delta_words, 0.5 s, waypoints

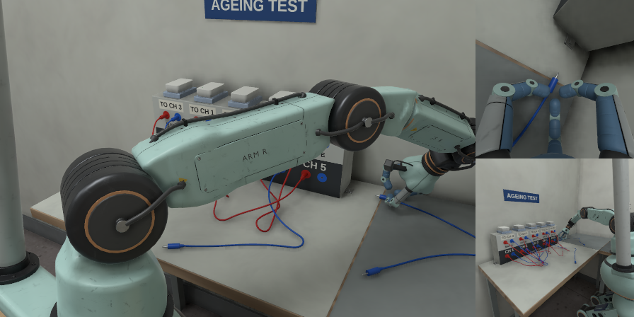R 374 526 868, -35 79 51, 51 -30 81, 16, tips 0 -17 131, 14 8 130, -13 8 130. Base. Camera 546, -1 43 90, 100 3 0

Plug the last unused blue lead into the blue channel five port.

R right 2 down 19 away 2 ccw 1 open 5t500498502i502501503m497502503 B500500500
